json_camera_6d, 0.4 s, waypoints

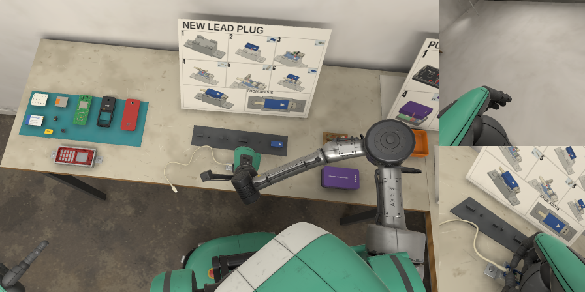R 58 59 1020, -4 30 95, 16 -94 30, 3, tips 18 33 107, 19 58 108, 7 44 64, -10 42 58, -22 41 52. L -452 203 733, 35 -91 23, 88 40 25, 96, tips 15 12 123, 21 -106 124, 4 -106 125, -13 -107 122, -28 -104 102. Camera 1012, 1 -31 -95
{"right": {"position": [0.058, 0.059, 1.020], "rotation": [-0.987, -0.162, 0.007, 0.157, -0.941, 0.301], "gripper": 0.003, "thumb": [0.018, 0.033, 0.107], "index": [0.019, 0.058, 0.108], "middle": [0.007, 0.044, 0.064], "ring": [-0.010, 0.042, 0.058], "little": [-0.022, 0.041, 0.052]}, "left": {"position": [-0.452, 0.203, 0.733], "rotation": [0.319, -0.121, -0.940, 0.882, 0.400, 0.248], "gripper": 0.096, "thumb": [0.015, 0.012, 0.123], "index": [0.021, -0.106, 0.124], "middle": [0.004, -0.106, 0.125], "ring": [-0.013, -0.107, 0.122], "little": [-0.028, -0.104, 0.102]}}

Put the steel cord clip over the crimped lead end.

{"right": {"position": [0.058, 0.060, 1.021], "rotation": [-0.987, -0.161, 0.008, 0.156, -0.941, 0.301], "gripper": 0.008, "thumb": [0.018, 0.030, 0.107], "index": [0.019, 0.062, 0.108], "middle": [0.007, 0.044, 0.066], "ring": [-0.010, 0.041, 0.058], "little": [-0.022, 0.041, 0.053]}, "left": {"position": [-0.452, 0.203, 0.733], "rotation": [0.319, -0.122, -0.940, 0.883, 0.400, 0.248], "gripper": 0.096, "thumb": [0.015, 0.012, 0.123], "index": [0.021, -0.106, 0.124], "middle": [0.004, -0.106, 0.125], "ring": [-0.013, -0.107, 0.122], "little": [-0.028, -0.104, 0.102]}}
